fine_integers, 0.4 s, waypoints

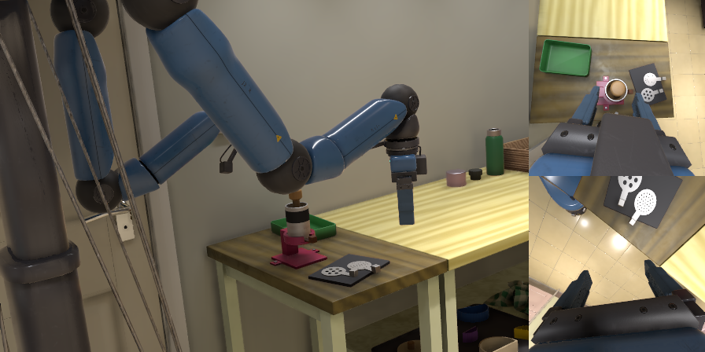R 586 -130 156, 0 0 -100, 64 77 0, 94. L 480 163 199, 56 -7 -82, -13 -99 0, 61. Base. Camera -313 -1189 553, 47 86 -21, 86 -50 -10
58571,-13049,15637,-10608,-29544,54,9400,47965,16266,19939,29565,-1884,9162,6118,0,0,0

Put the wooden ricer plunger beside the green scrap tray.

58615,-13045,15603,-10606,-29540,56,9400,50599,15780,16082,29556,-1886,9187,5400,14,1,0
